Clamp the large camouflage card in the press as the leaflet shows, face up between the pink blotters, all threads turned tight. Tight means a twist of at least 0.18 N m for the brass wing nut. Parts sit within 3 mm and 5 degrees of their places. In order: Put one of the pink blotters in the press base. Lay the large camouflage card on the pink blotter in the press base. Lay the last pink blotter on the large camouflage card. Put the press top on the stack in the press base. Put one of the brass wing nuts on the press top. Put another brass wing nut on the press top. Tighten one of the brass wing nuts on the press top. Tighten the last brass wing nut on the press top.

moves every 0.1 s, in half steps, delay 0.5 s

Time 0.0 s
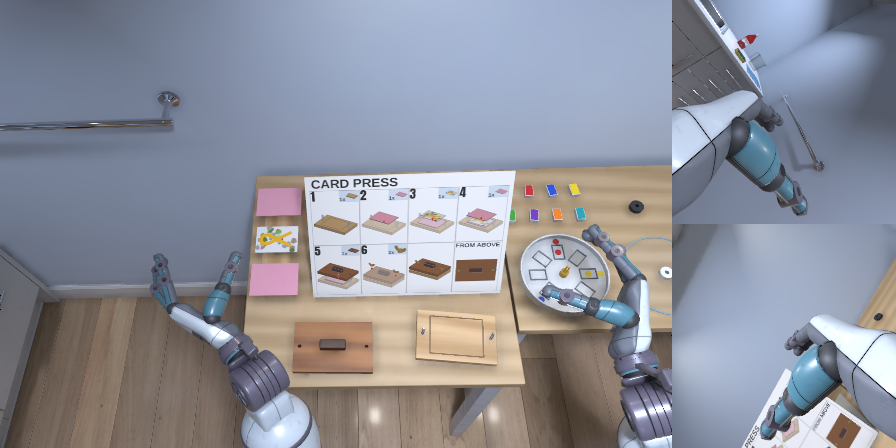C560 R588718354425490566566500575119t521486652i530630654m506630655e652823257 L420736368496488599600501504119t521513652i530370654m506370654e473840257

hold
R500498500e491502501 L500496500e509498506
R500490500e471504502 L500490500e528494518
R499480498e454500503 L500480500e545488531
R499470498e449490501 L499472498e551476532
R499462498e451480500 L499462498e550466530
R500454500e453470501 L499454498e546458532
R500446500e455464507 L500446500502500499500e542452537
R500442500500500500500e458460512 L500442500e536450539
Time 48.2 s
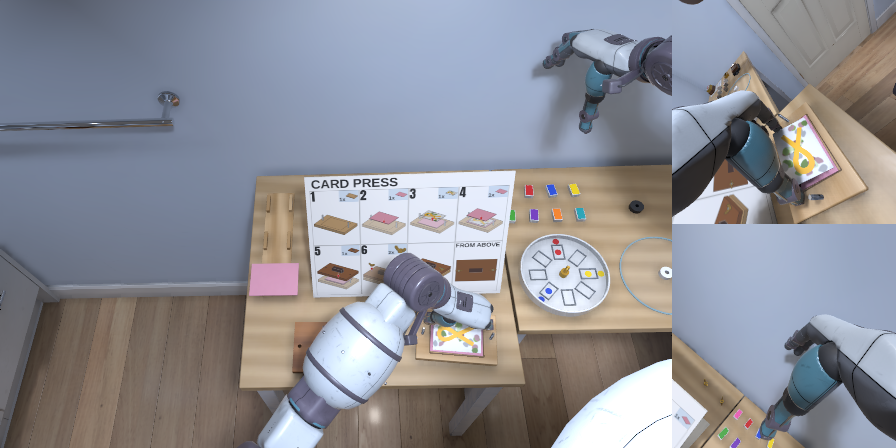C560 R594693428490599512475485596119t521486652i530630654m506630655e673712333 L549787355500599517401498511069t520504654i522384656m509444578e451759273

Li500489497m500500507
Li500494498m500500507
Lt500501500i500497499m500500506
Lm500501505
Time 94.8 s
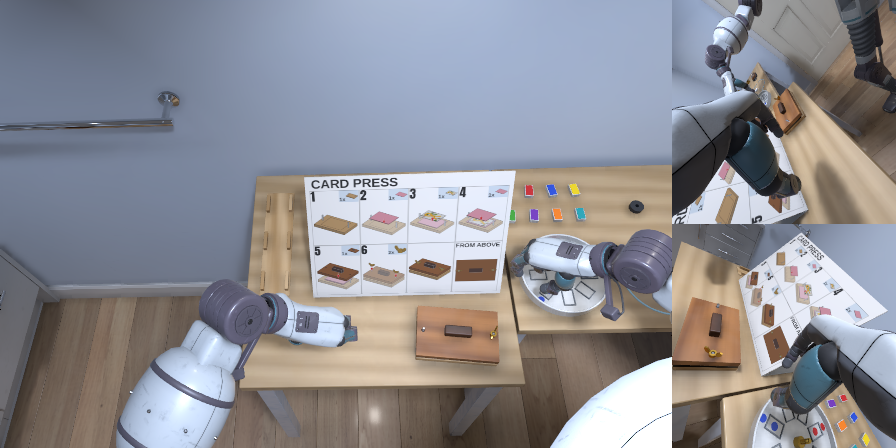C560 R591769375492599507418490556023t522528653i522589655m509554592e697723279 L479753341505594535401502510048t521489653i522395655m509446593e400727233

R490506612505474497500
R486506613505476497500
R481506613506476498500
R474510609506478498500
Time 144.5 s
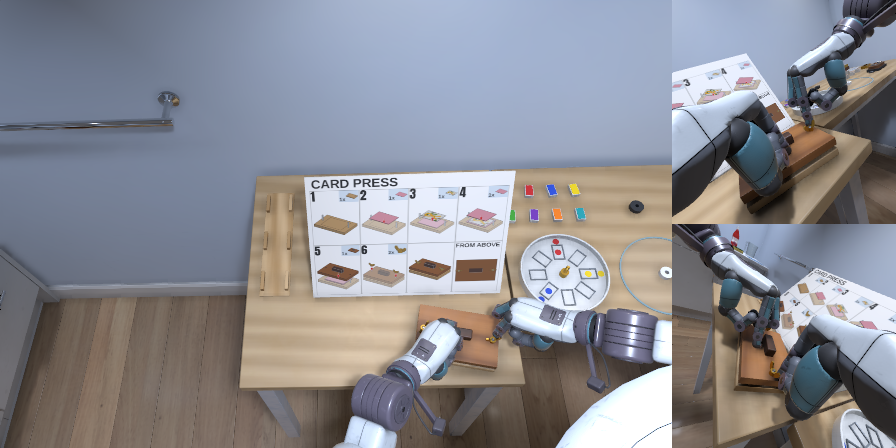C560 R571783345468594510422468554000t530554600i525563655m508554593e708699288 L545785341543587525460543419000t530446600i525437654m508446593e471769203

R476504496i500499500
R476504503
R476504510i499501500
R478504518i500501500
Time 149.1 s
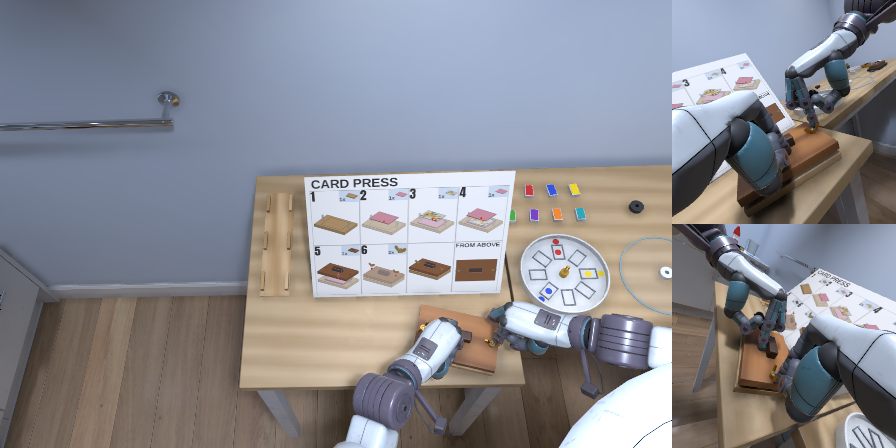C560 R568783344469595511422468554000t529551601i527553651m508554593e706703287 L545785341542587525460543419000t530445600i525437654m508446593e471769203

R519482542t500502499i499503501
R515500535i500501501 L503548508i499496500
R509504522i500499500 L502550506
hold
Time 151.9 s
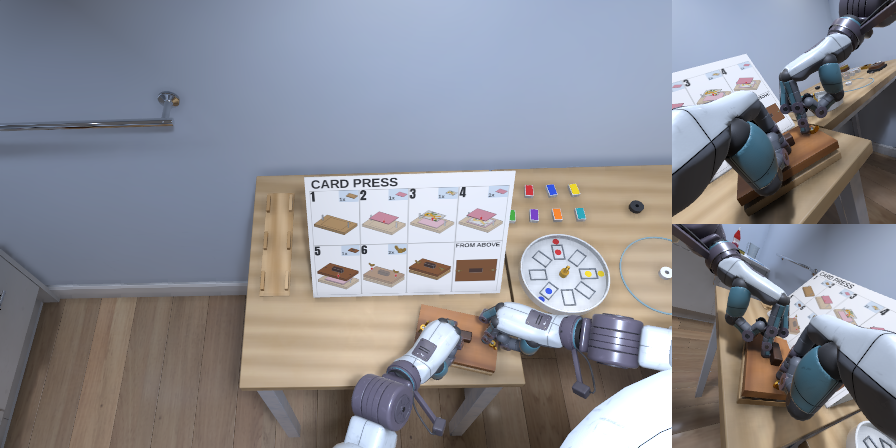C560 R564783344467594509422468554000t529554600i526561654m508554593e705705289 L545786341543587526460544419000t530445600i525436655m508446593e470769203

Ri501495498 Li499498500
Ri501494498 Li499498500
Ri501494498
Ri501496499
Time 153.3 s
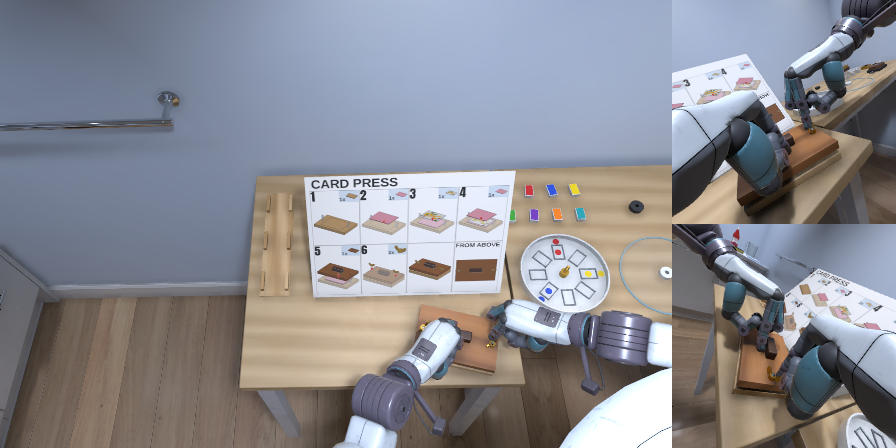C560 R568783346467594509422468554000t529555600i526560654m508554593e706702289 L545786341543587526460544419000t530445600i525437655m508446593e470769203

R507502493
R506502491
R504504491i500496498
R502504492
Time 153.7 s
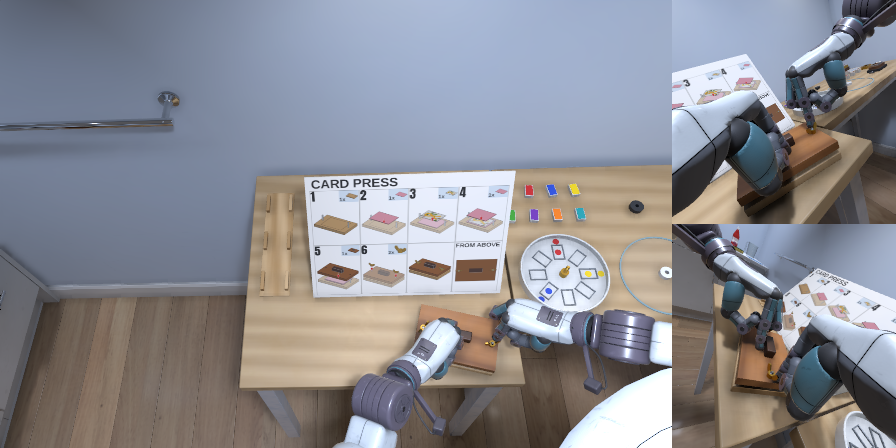C560 R569783345467594509422468554000t529554600i527558653m508554593e707700288 L545786341543587526460544419000t530445600i525437655m508446593e470769203

R499504491i500497499
R499502491
R496502490
R495504492
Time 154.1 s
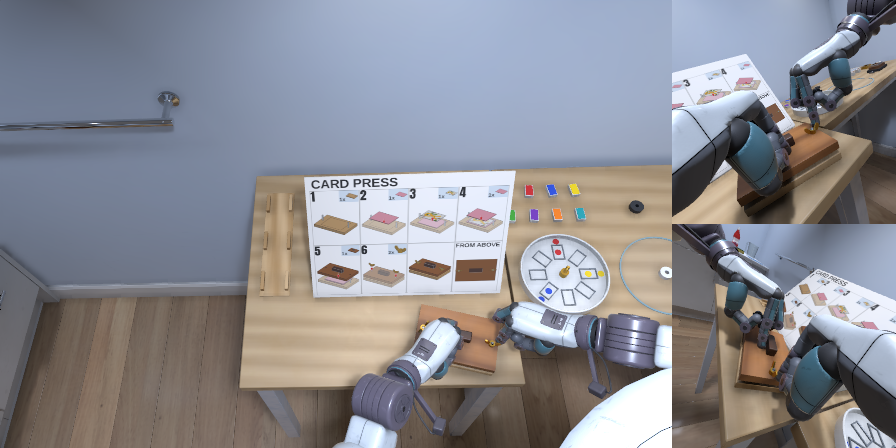C560 R571783343468594509422468554000t529554600i526558653m508554593e708699287 L545786341543587526460544419000t530445600i525437654m508446593e470769203

R492504491
R490502492i500498499
R489502493
R502502506
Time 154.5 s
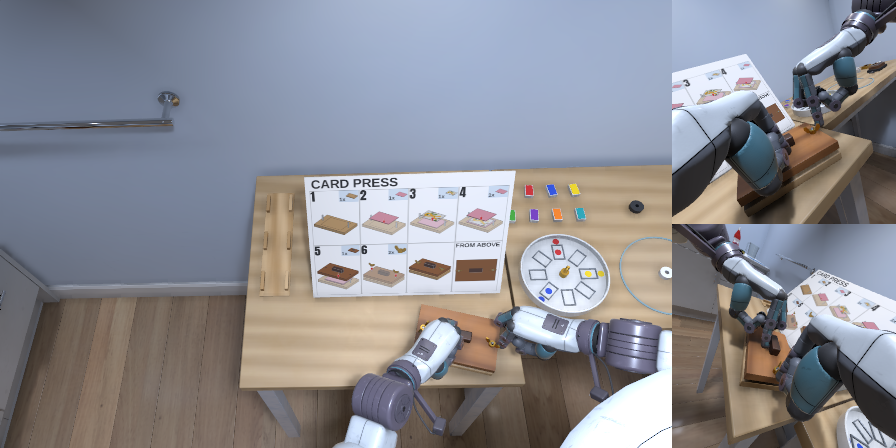C560 R571783341468594510422468554000t529554600i526558653m508554593e709699285 L545786341543587526460544419000t530445600i525437654m508446593e470769203

Ri500499500 Li499499500
Ri499500500
Ri500501500
Ri500501500
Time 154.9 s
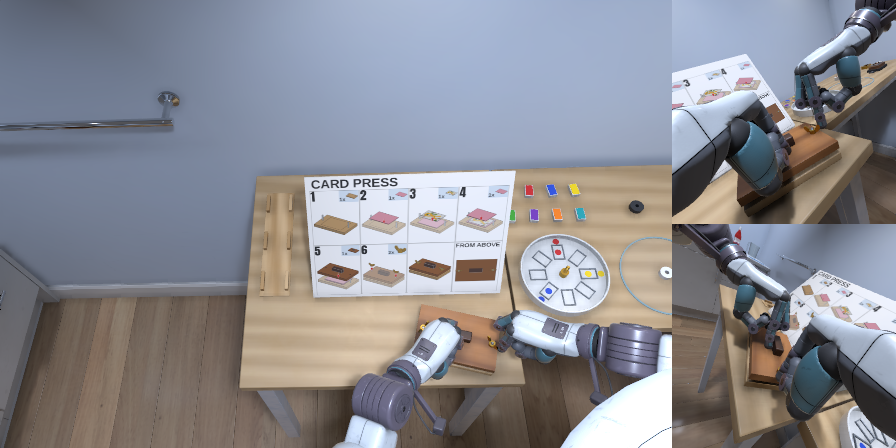C560 R570783340468594510422468554000t529554600i526558653m508554593e708700284 L545786341543587526460544419000t530445600i525437654m508446593e470769203

hold
R499502503i500502501
R497502502
R494502502i500501500
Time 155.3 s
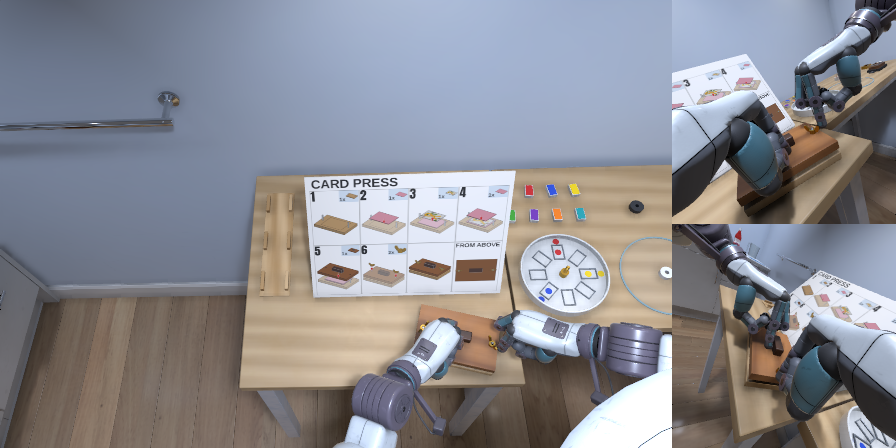C560 R570783340468594509422468554000t529554600i526559653m508554593e709699285 L545786341543587526460544419000t530445600i525437655m508446593e471769203

R490502504
R488500503
R486500500i499502501
R482500497
R480502498 L502552503
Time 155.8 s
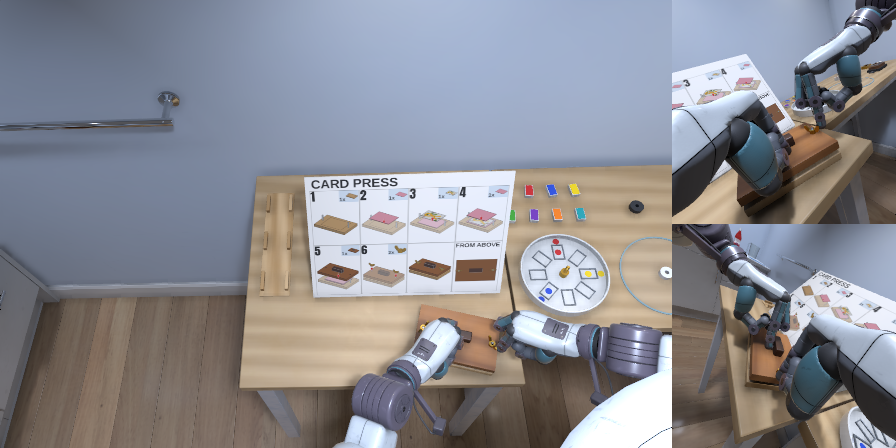C560 R570783340468594509422468554000t529554600i526559653m508554593e708700284 L545786341543587526460544419000t530445600i525437654m508446593e471769203

R480502498
R478502499i499507502
R476502499i498509503
Ri498511504
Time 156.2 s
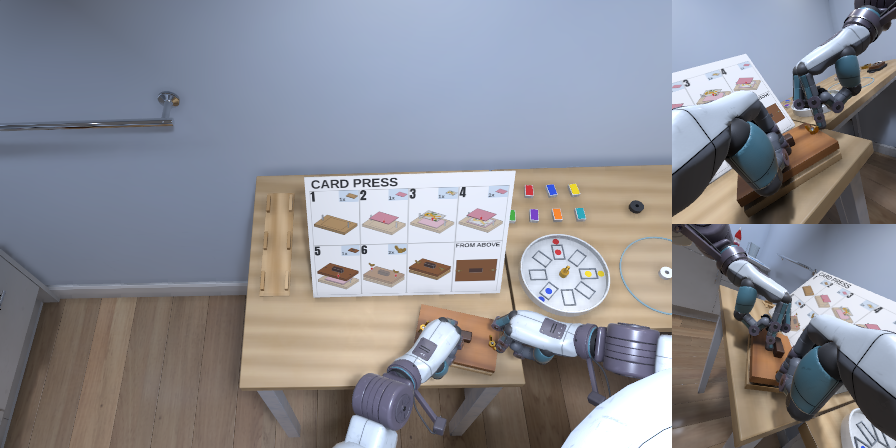C560 R569782340468594510422468554000t529554600i526556652m508554593e708701285 L545785341543587526460544419000t530445600i525438654m508446593e471769203

Ri498513505
Ri497514505
Ri497514505
Ri497515505
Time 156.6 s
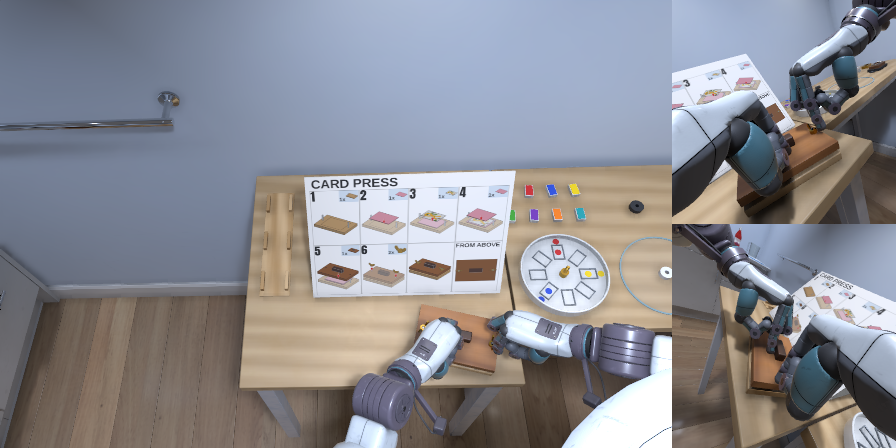C560 R566782339468594509422468554000t529554600i527552650m508554593e706704285 L545786341543587526460544419000t530445600i525437654m508446593e471769203

Ri497516505
Ri497516505
R490502511
R485502514i497517505
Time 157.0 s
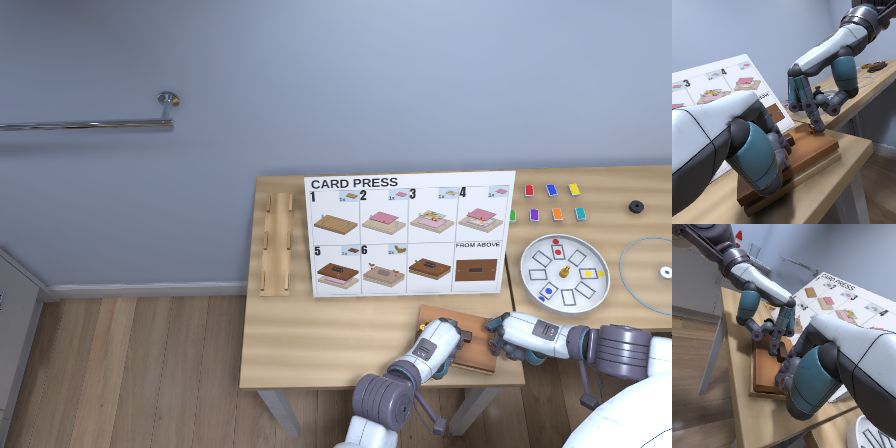C560 R566782339468594509422468554000t529554600i527553651m508554593e706704285 L545786341542587526460544419000t530445600i525437654m508446593e471769203

R485502517i497518505
R486502518i496521506
R489502516i496521505
R489502516
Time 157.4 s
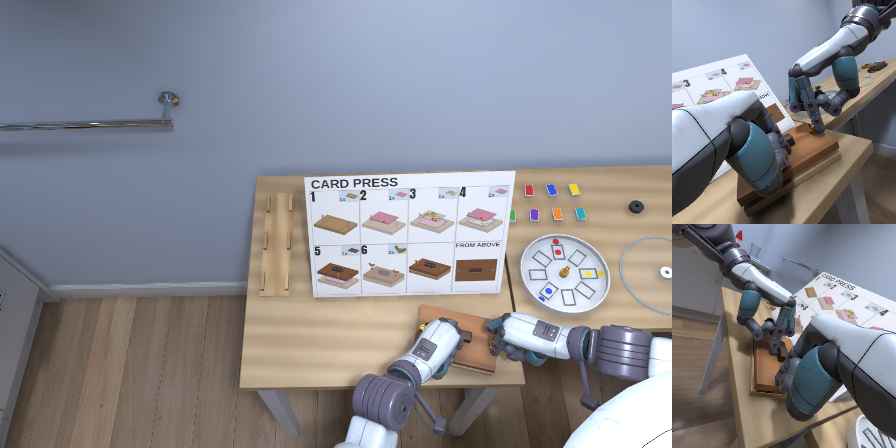C560 R566782339468594509422468554000t529553600i527554652m508554593e706704285 L545786341542587526460544419000t530445600i525437654m508446593e471769203

Ri496522506
Ri496523506
R491502515i496524506 Li499500499
Ri496525506
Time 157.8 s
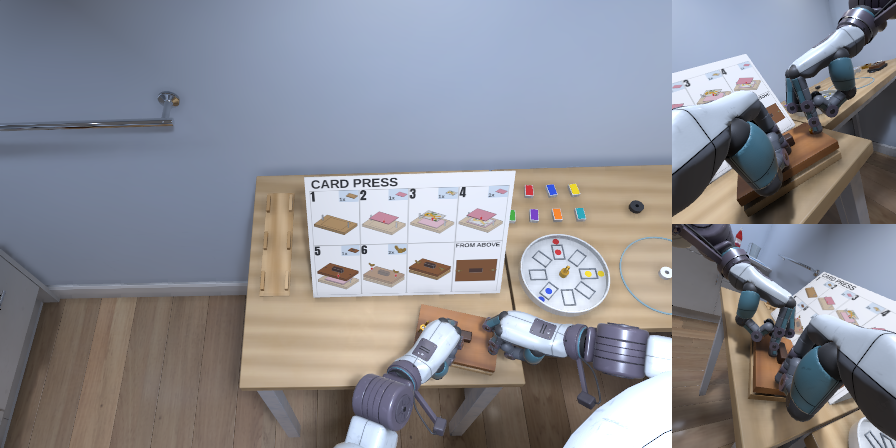C560 R565782339468594509422468554000t529553600i527553651m508554593e706705286 L545786341542587526460544419000t530445600i525437655m508446593e471769203

Ri496527506
Ri495527506
Ri495528506
R492502514i495529506
R500502504i495530506
R507502493i495530506
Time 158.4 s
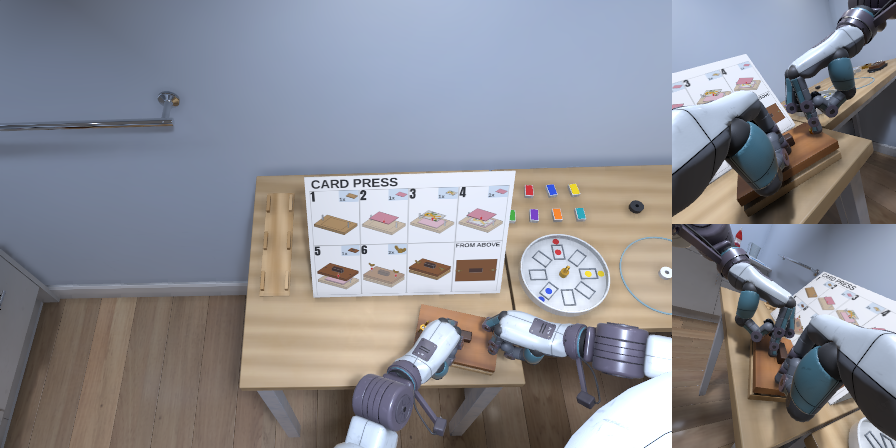C560 R565782339468594509422468554000t529553600i527554651m508554593e706705286 L545786341542587526460544419000t530445600i525437655m508446593e471769203

R505502492i495530505
R500500496
R492500503i497521503
R488500507i497520502
R484500515
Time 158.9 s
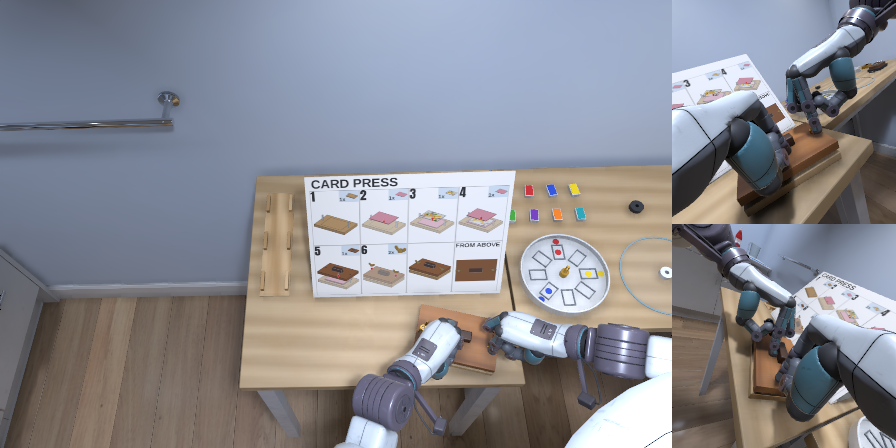C560 R566783338468594509422468554000t529554600i526559653m508554593e707704285 L545786341542587526460544419000t530445600i525437654m508446593e471769203

R479500520i497518502
R479500523i497517503
R479502523i497519503
R482502523
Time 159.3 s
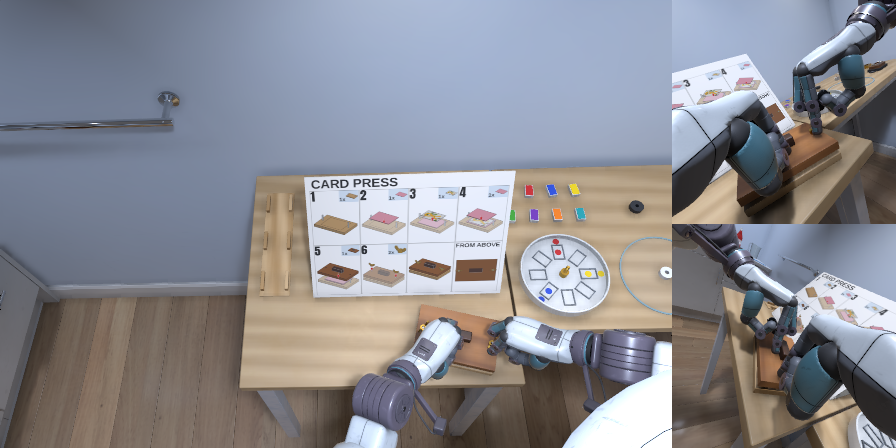C560 R567783337468594509422468554000t529555600i525567656m508554593e707704284 L545786341543587526460544419000t530445600i525437654m508446593e471769203

R484504524
Ri496527506
hold
Ri495529506
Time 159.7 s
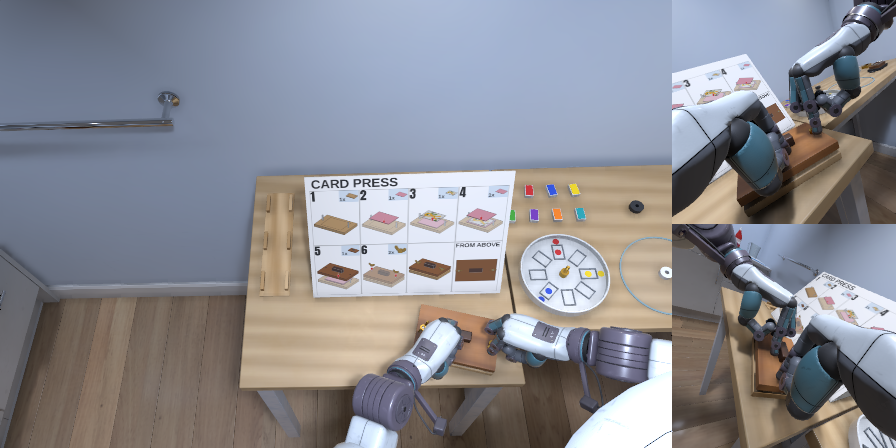C560 R565782338468594509422468554000t529554600i526558653m508554593e706705285 L545786341542587526460544419000t530445600i525437655m508446593e471769203

Ri495530506
Ri495531506 Li500501499
Ri495533506
hold
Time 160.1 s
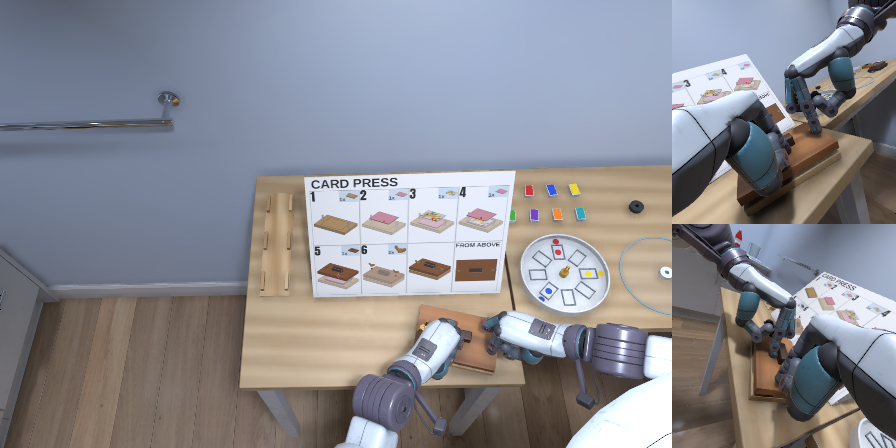C560 R564782339468594509422468554000t529553600i527554652m508554593e705706286 L545786341542587526460544419000t530445600i525437655m508446593e471769203

Ri495534507
Ri495535507
R498500508 Li500502499
R510494494i494536507
R514482491i495535506
R506464498
R497466507i497523502
Ri500498500
R500500504i503480497
Ri503479496
Ri502487497
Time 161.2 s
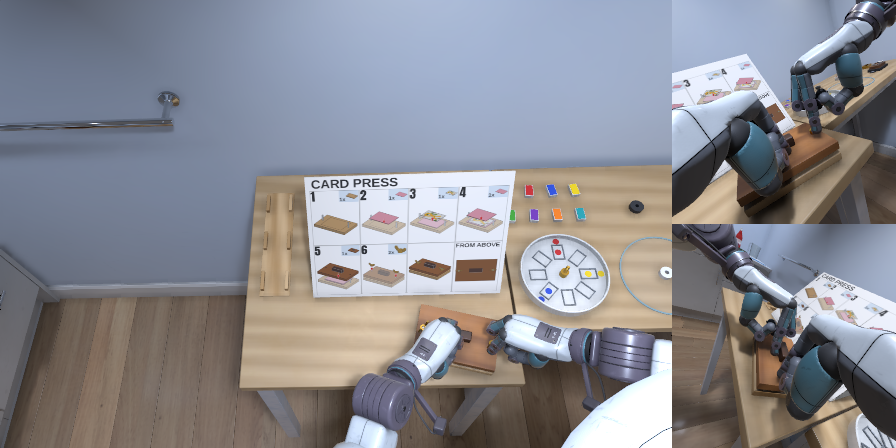C560 R567780337468594509422468554000t529555600i524569656m508554593e708701284 L545785341543587526460544419000t530445600i525437654m508446593e471769203

R499502506i501495498 Li499501499
hold
R499500506
R499500506i500501500
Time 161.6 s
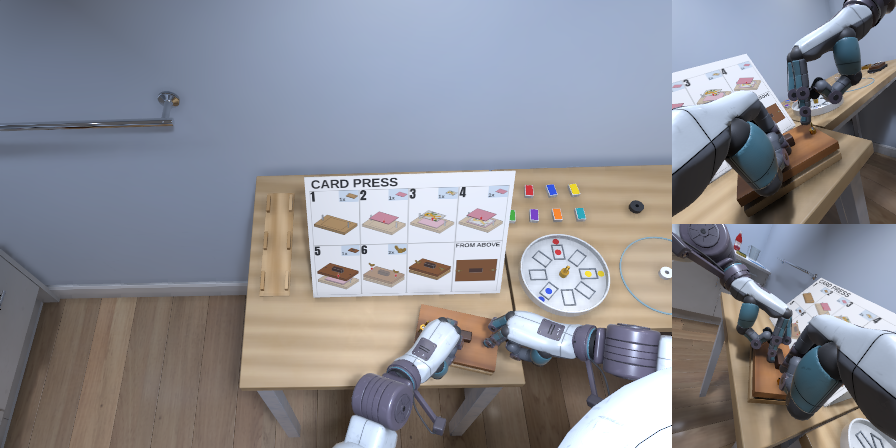C560 R566776337468594509422468554000t529555600i524568656m508554593e708700285 L545786341543587526460544419000t530445600i525437654m508446593e471769203

R499500506
hold
Li499501499
hold
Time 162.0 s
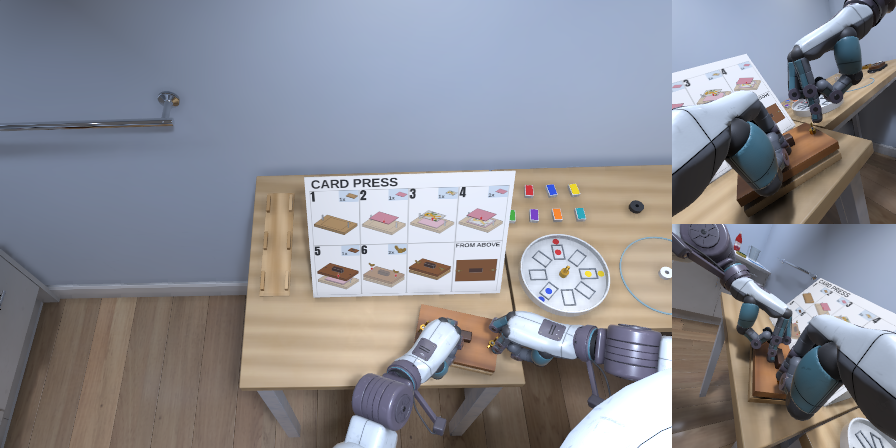C560 R566776337468594509422468554000t529554600i526559653m508554593e708700285 L545786341543587526460544419000t530445600i525437654m508446593e471769203

R498500508498500501500 L502544503
R486488518494500499500 L503514505i499500499
R472480534488500496500 L500478507492498505500
R455482552481498493500e463532566 L488444515491484508500
R445492563479496492500e447548574 L471424518492466510500i499500500e576512497
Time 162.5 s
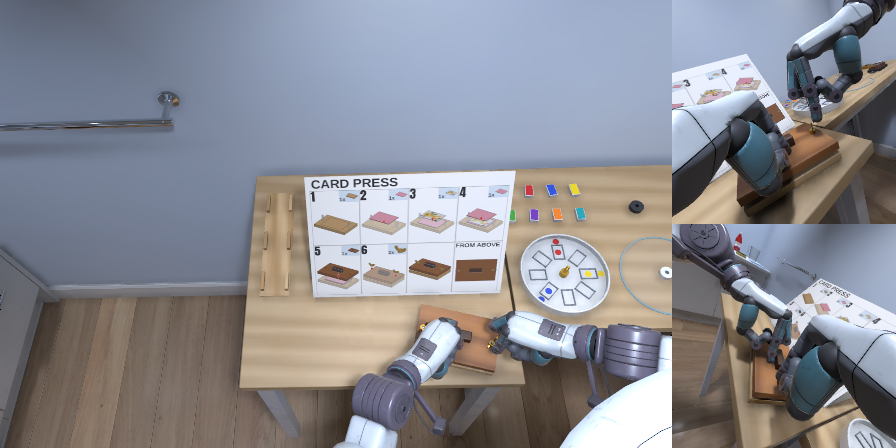C560 R566776337468594509422468554000t529554600i526559653m508554593e708700285 L545786341543587526460544419000t530445600i525437654m508446593e471769203

R444500557479496492500 L457444518491452513500i499498501e575508491
R451502550480496494500 L446472520492446514500i500499500e564504493
R462506538485498495500 L444492523493442516500i500501500e563504496
R473508529491498496500 L444498523493442516500e560504505
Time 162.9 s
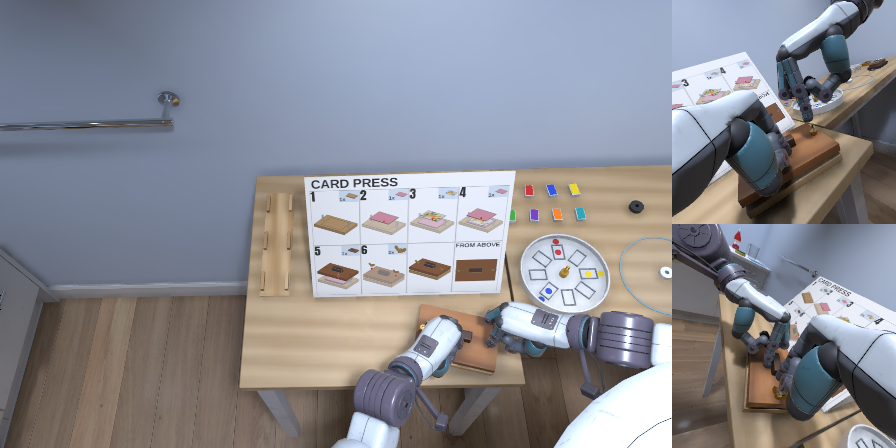C560 R561773343470595503421473556000t529554600i526559653m508554593e705703292 L544781343539589524462540417000t530446600i526440654m508446593e475771204

R487510513493500497500 L447506521493444516500i500501500e549506514
L452510518492450514500e530506521
L465522512495464510500e501504521
L479526508498478508500e481502514
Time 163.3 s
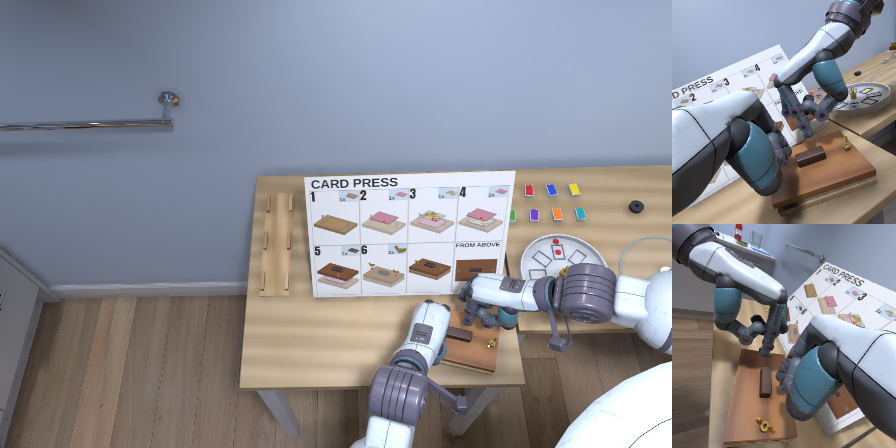C560 R551772353474596489419484556000t529554600i526559653m508554593e694711306 L533773347522593530490533406000t530445600i526439654m508446593e489772204

L489526502e481500503
L496510500499496503500e491500501
hold
hold
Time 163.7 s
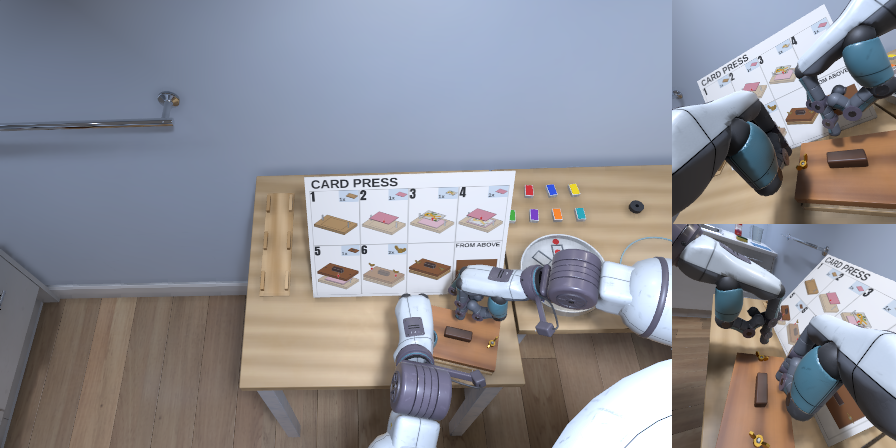C560 R550773355475596487419487556000t529554600i526559653m508554593e692713309 L524774351504595531519530406000t530445600i526439654m508446593e494773207

L502504499
hold
hold
R501504494 L502504499
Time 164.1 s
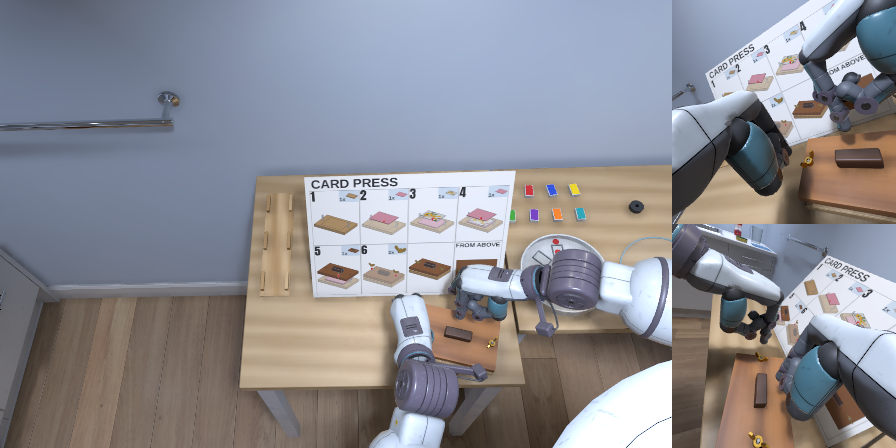C560 R549773355475596487419487557000t529554600i526559653m508554593e692713308 L522777352500595530522530407000t530445600i526439654m508446593e492773208

hold
R501504494 L502504499
hold
hold
hold
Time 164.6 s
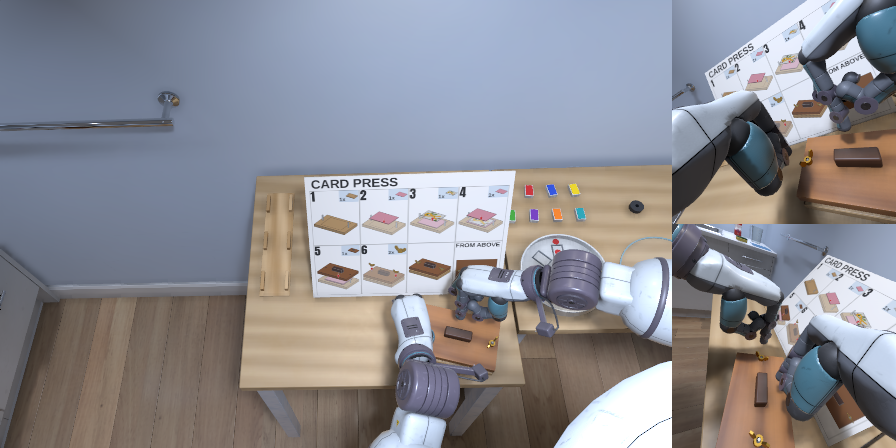C560 R549773354475596487419487557000t529554600i526559653m508554593e692713308 L522777352500595530522529407000t530445600i526439654m508446593e492773208

R500514500
R501536502
R500554500
R500558500
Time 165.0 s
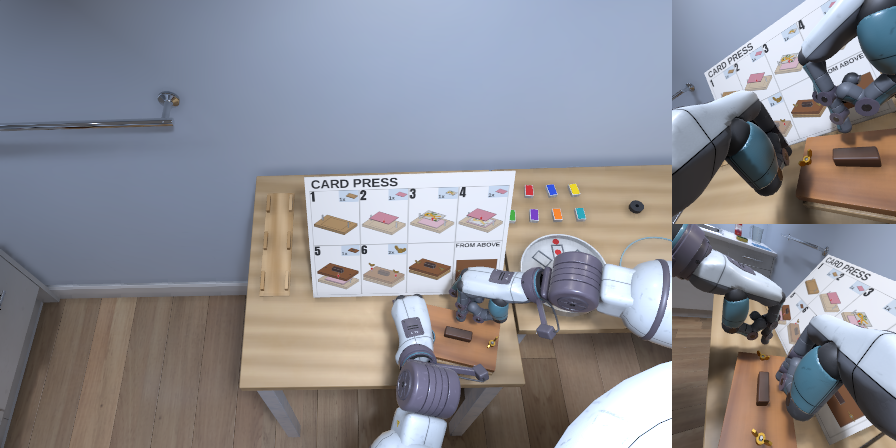C560 R550774354475596487419487557000t529554600i526559653m508554593e692713308 L522778351500595530522529407000t530445600i526439654m508446593e492773208

R500550500
R502542499
R503544498
R505550497i499503501 L498504501
R505552497i499503501
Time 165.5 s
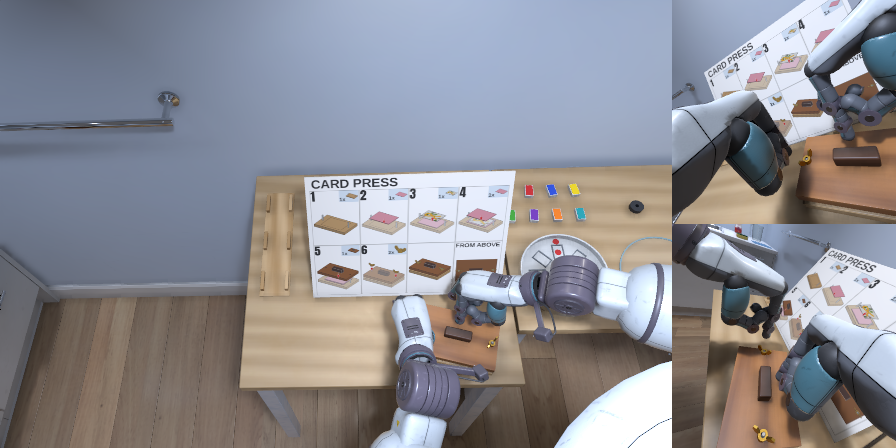C560 R550781354475596486419487557000t529554600i526559653m508554593e690716307 L522778351500595530522529407000t530445600i526439654m508446593e492773208

hold
R505548497
hold
R505546497i499504502
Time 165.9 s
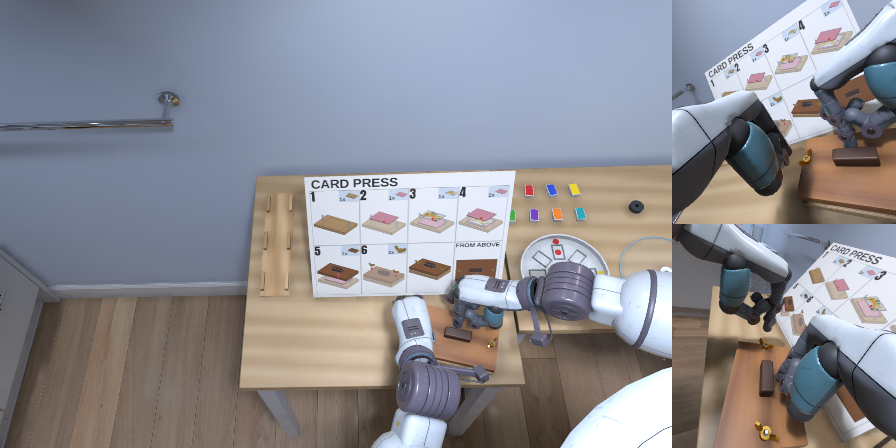C560 R549784354473596488419485556000t529553600i527557652m508554593e690717306 L522778351500595530522530407000t530445600i526439654m508446593e492773208

hold
R507546496i499506502
Ri499507502
hold
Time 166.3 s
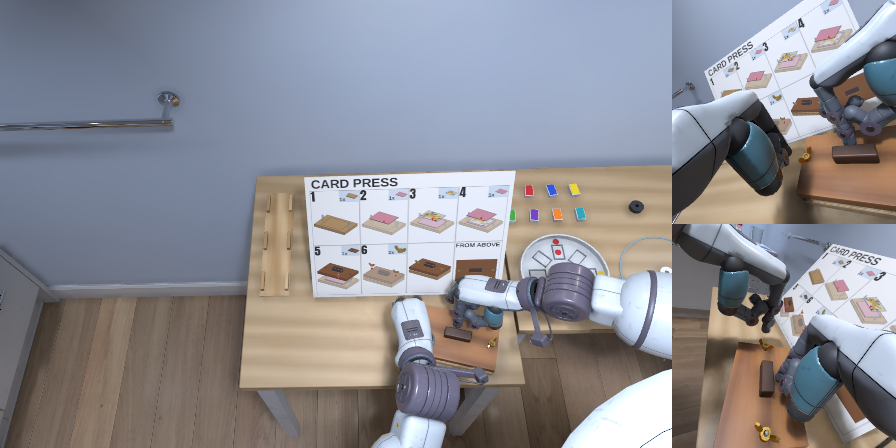C560 R549784354473596488419484556000t529553601i526556652m508554593e690717306 L522778351500595530522529407000t530445600i526439654m508446593e492773207

Ri498508503
Ri498509503
Ri498509503 L503498505
R507546496i498508503 L519500497e490500504
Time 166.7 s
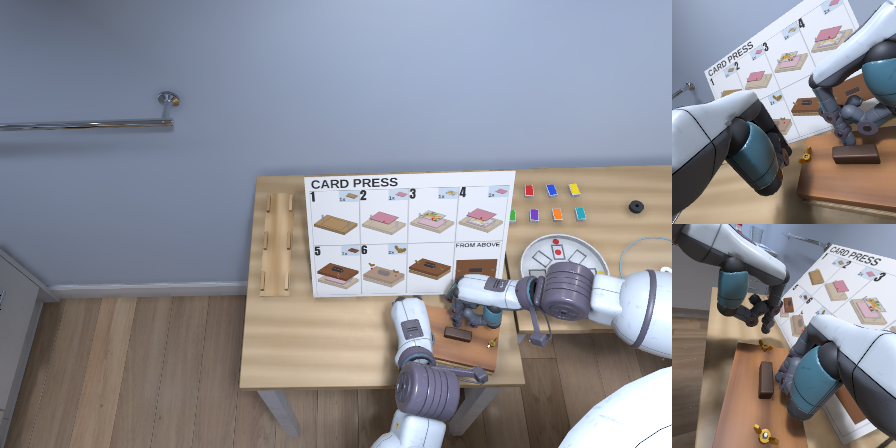C560 R549783355473596488419484556000t529554600i526556652m508554593e690717306 L522778351500595530522529407000t530445600i526439654m508446593e492773208

L539502490e478500507
L550506485e470500509
L550510485e472500513
L532518491e470500509
Ri498508502 L515524498e469498508
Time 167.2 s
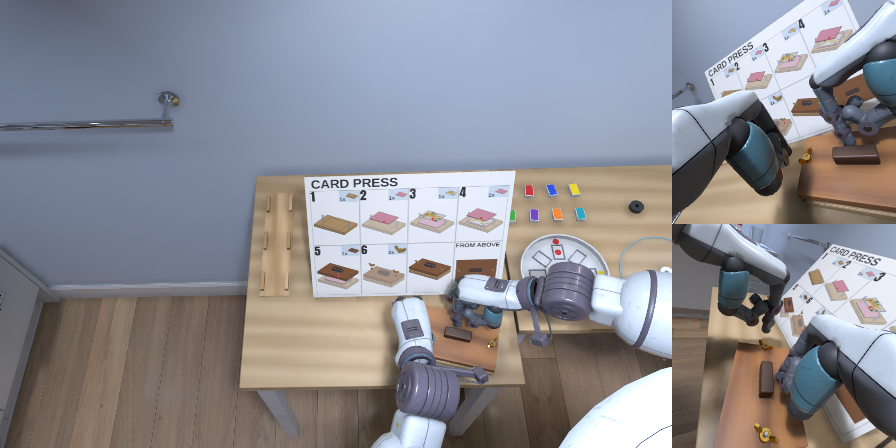C560 R549783354473596488419484556000t529555600i526558653m508554593e690717306 L523778351500595530522529407000t530445600i526439654m508446593e491773208

Ri498509503 L502520503
hold
R505546497
Ri498509503
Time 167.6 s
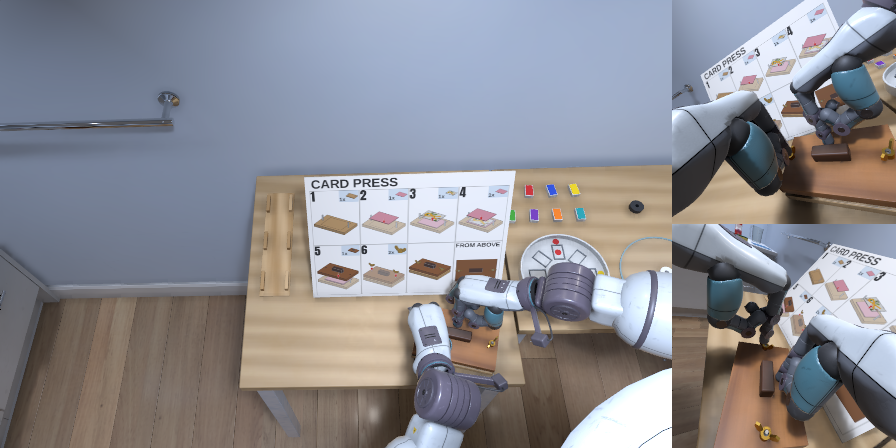C560 R549783354473596488419484556000t529554600i526558653m508554593e690717306 L532779347500595531522530407000t530445600i526439654m508446593e486773210

Ri498508503
Ri498509503
Ri498510503
L498500508
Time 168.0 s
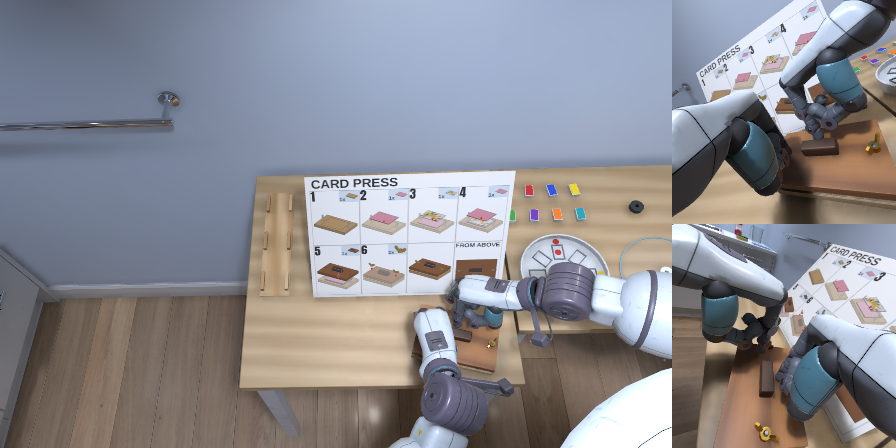C560 R549783355473596488419484556000t529554600i526557653m508554593e690717306 L533782347500595530522530407000t530445600i526439654m508446593e483773210

Ri498511503
Ri498512503 L500500507
hold
Ri498512503
Ri498513503 L499502506
L499504506
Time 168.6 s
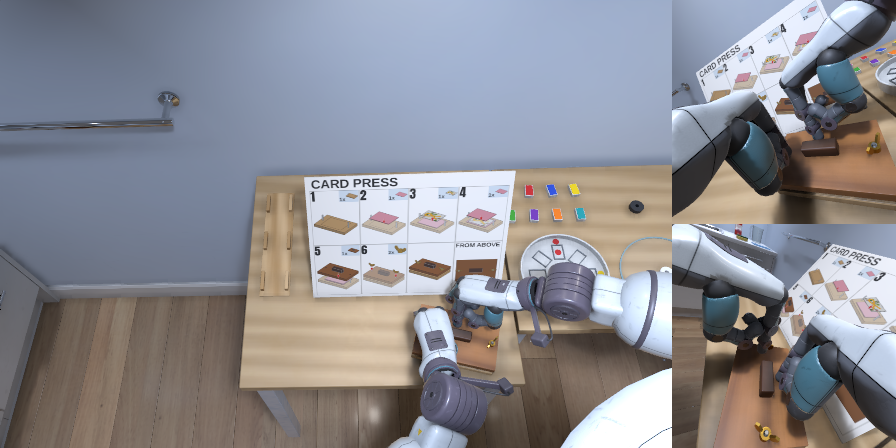C560 R549783354473596488419484556000t529554600i526558653m508554593e690717306 L533781347500595530522530407000t530445600i526439654m508446593e483773210

Ri497514504 L498508504
L498512501
L498514501499500498500
L499514503
L499512506
L499512506
